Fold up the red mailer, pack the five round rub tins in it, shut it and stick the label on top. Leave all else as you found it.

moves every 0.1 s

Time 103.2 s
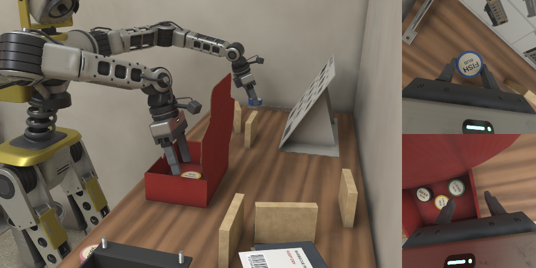C520 R486608471528596492473500404069e412535438 L551611635539592505514500401055e462548654

R472498453500501501500e460500477 L482476452500504501500
R473498453500502501500e460503480 L482477452500504501500
R472498453500502502504 L481477453500504501500e505488493
R472497453 L481476453500503501500e507487490
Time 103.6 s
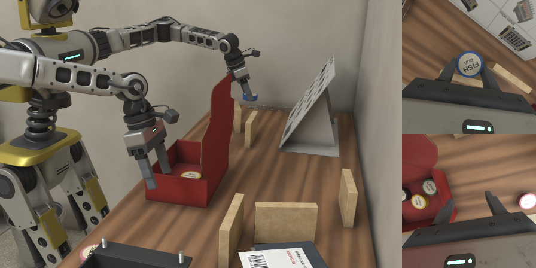C520 R474607451526596492471500404073e395536429 L543601615539592503508500400055e463543653

R472498453500501501500 L481476453500503502500e509487487
R471501454500502501500 L482477452500504502500e509485485
R469503456500502501505 L482477452500504501500
R465509460 L481477453500503501500
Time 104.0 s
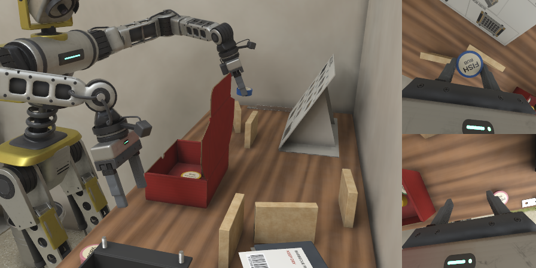C520 R462607431525596492469500405078e378541425 L535591594537593502503501400055e467537647

R462514464500501501500 L480479453500504501500
R460518467500502502500 L477490453500504501500
R463518471 L474502453499505501500e511492477
R477512482500501501500 L472512454500505501500e511494476
